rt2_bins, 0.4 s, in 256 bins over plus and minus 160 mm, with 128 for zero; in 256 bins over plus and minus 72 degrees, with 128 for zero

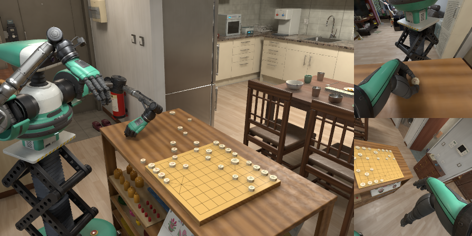R 466 -171 428, 0 0 -100, 100 0 0, 96, tips 15 -12 123, 21 106 124, 4 106 125, -13 107 122, -28 104 102. L 273 335 20, -50 20 -84, 36 93 0, 10, tips 15 -29 124, 15 -65 125, 6 -44 66, -10 -42 58, -21 -41 53. Base. Camera 1076 -924 751, -35 85 -40, 93 37 -2

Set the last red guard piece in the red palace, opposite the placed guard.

0 128 128 128 128 128 128 0 128 128 128 128 128 128 128 128 128 128 128 128 128 128 128 152 107 144 128 128 142 255 128 128 128 128 128 128 128 128 128 128 128 128 128 128 128 128 128 128
